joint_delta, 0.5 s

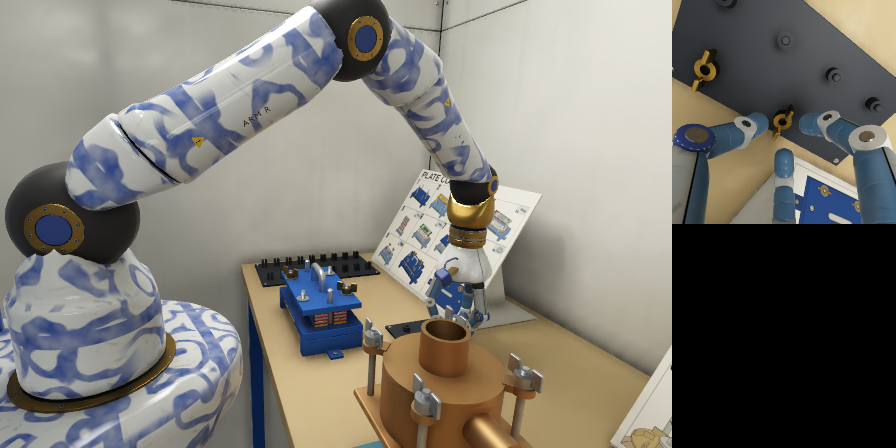R joints 22 50 20 84 -20 50 -73, 592 -84 895, 0 0 -100, 22 98 0, 31, tips 0 -24 147, 20 12 147, -20 12 147. Torso joints 575. Base. Camera 53 -462 1232, 56 79 -25, 82 -57 2

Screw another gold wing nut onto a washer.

R496519495503493479501500t500500500i500500500m500500500 B500500500
